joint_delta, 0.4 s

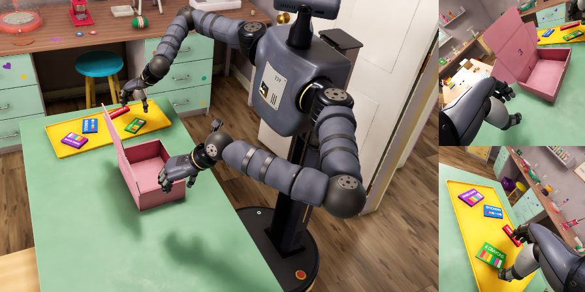R joints 77 70 -92 122 42 -89 104, 479 -360 943, 0 0 -100, 68 -73 0, 79, tips 15 0 124, 21 93 125, 4 94 125, -13 94 121, -28 94 107. L joints 90 61 -92 120 76 -52 34, 489 158 1024, -7 -12 -99, -85 53 0, 37, tips 15 -21 124, 21 -73 125, 4 -73 125, -13 -73 122, -28 -75 109. Torso joints 724. Base. Camera 780 917 1853, -36 -67 -64, -91 42 7

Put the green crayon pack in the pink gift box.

R449453483463452519547493t500505500i500497500m500498500r500496500l500498501 L500500500501500500500499t500500500i500501500m500500500r500500500l500500500 B500500500
